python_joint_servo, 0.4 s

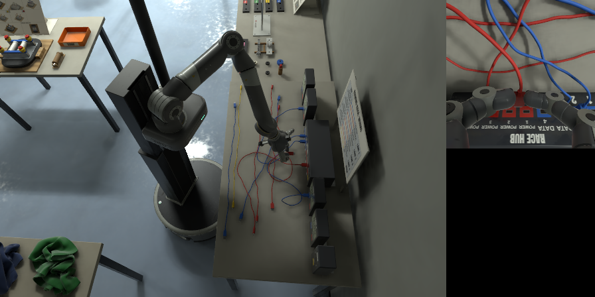R joints -74 74 -52 119 -38 -50 17, 557 237 71, 41 17 -90, -34 94 2, 9, tips 0 -18 158, 30 126 156, 0 14 160, -30 126 156. Torso joints 912. Base. Camera 731 -588 1507, -30 42 -86, 89 45 -8
arm.servo_j([-1.284, 1.299, -0.901, 2.073, -0.655, -0.871, 0.301])
arm.gripper.move(0.009)
arm.move_thumb(0.000, -0.018, 0.158)
arm.move_index(0.030, 0.126, 0.156)
arm.move_middle(0.000, 0.014, 0.160)
arm.move_ring(-0.030, 0.126, 0.156)
torso.move(0.912)
base.move(0.000, 0.000, 0.000)

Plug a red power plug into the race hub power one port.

arm.servo_j([-1.267, 1.336, -0.882, 2.007, -0.650, -0.878, 0.271])
arm.gripper.move(0.000)
arm.move_thumb(0.000, 0.000, 0.147)
arm.move_index(0.030, 0.125, 0.156)
arm.move_middle(0.000, -0.013, 0.141)
arm.move_ring(-0.030, 0.125, 0.156)
